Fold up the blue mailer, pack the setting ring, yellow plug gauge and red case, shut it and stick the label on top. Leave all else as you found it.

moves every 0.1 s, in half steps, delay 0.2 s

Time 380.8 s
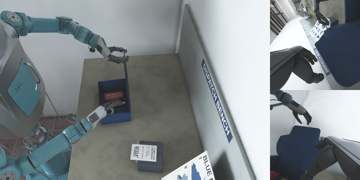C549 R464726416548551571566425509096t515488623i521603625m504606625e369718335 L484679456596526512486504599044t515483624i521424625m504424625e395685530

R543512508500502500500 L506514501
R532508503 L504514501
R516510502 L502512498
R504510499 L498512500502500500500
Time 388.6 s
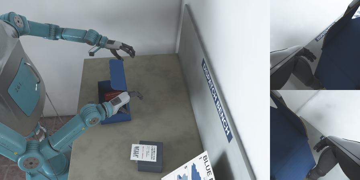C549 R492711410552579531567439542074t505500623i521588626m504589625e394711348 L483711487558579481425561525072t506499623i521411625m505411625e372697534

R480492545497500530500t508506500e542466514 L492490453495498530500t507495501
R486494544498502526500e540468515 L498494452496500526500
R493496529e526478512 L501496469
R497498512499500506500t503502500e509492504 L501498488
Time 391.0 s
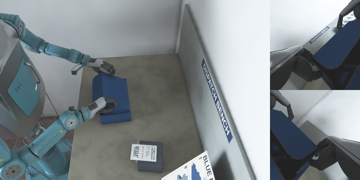C549 R464730418560573534561432540018t514533623i521566625m504567625e369721343 L458731474566573481431569524031t514475624i521430625m504427625e345712521

Ri500499500
Rt501498500
R500500500500500500500
hold
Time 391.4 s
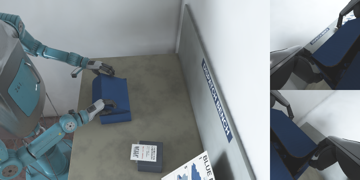C549 R464732418563570534558429540021t514531624i521568626m504566625e366722344 L457732474569570482434571525043t515482624i521424625m504424625e342713518

hold
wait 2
R502506500
R502508500 L500500500502500500500
R502506498498500502500
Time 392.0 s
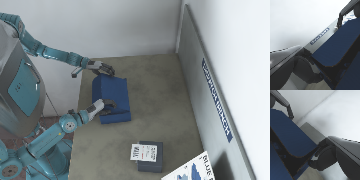C549 R464732418563570534558429540022t515529624i521567626m504566625e366722344 L457732474569570482434571525043t515482624i521424625m504424625e342713518

hold
R500504500
hold
hold
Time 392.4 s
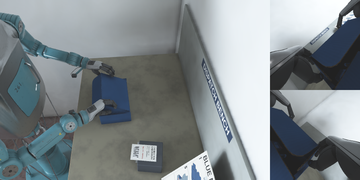C549 R464732418562571534558429541023t515529624i521569626m504566625e366722344 L457732474569571482434571525043t515482624i521424625m504424625e342713518

Ri500498499
hold
hold
Rt500499501
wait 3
R477476491 L500498500508506502500
R452452485 L500496500516510504500
R435446487490496500500t500496500i501500500m500503500 L500494502518512504500
R431458495478492499500t500491500i500507500m500508500 L500494500518514504500
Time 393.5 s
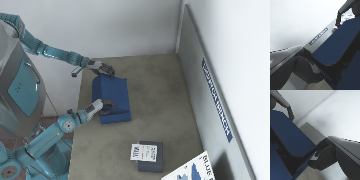C549 R461729416562571533558430541024t515528624i521568625m504566625e365722343 L457732474568572483434569530043t515482624i521424625m504424625e343712520

R438476502468490497500t500490500i500510500m500509500 L500494498518514504500
R445492508466488496500i500509500 L500494498518512504500
R448498511464486496500i500503500 L500496500518512504500
R449502515464488498500i500499500 L500496500518514504500i501500500
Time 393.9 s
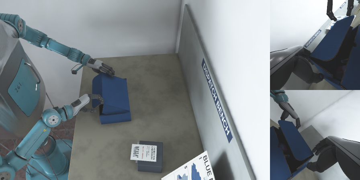C549 R447722416561575524555437555040t515520625i521576625m504574625e362720335 L457731474564575487436563544043t515482624i521424625m504424625e349706529

R451514536467488499500 L500496500518514504500
R456524558472490498500 L500496500518514504500
R468536579484494498500 L500496500518514504500
R481542586494498501500 L500496500518512504500
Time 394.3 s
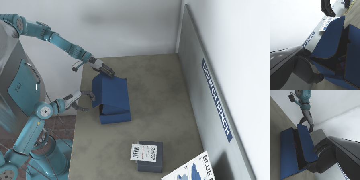C549 R437724421561578510548453574043t515518625i521576625m504576625e364720335 L457730474561578491439554558044t515482624i521423625m504424625e356698537

R491530557e497510549
R495510521 L498498500504502501500i500502500
L498500498
hold
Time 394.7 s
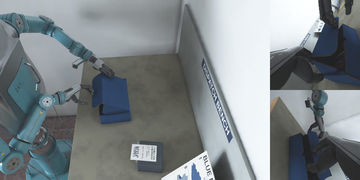C549 R433731435561579507547457577043t515518625i521576625m504576625e363723349 L457730475560580495442547567044t515482624i521422626m504424625e362691541

hold
hold
R517508506 L500500500506502499500i501502499
R532516513502500500500 L502498500510504500500
